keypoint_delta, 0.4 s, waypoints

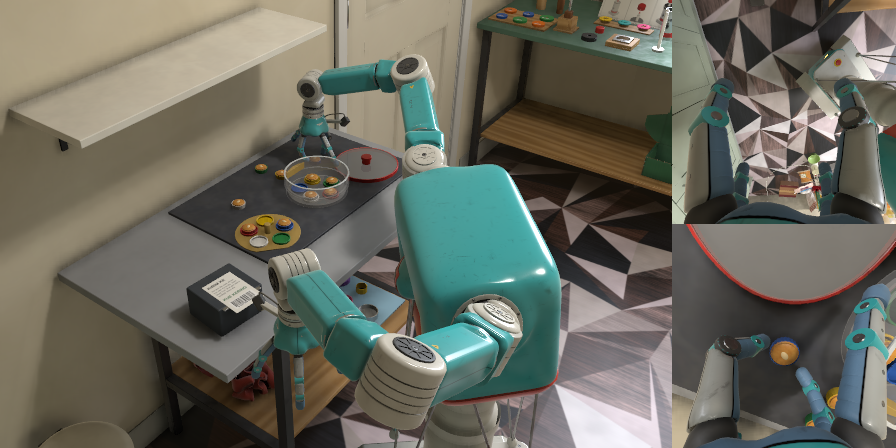R -65 1046 1839, 1 100 0, -75 1 -66, 45, tips 0 -29 123, 93 0 111, 0 29 123, -96 0 108. L -68 935 897, -1 100 0, -8 0 100, 126, tips 0 73 123, 73 0 123, 0 -73 123, -73 0 123. Base. Camera 1081, 0 57 82, 100 0 0

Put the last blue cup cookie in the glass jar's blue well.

R500513499489500491510500509t500508500i503500497m500493500r501500501 L499500501503500498502499498 B499500500
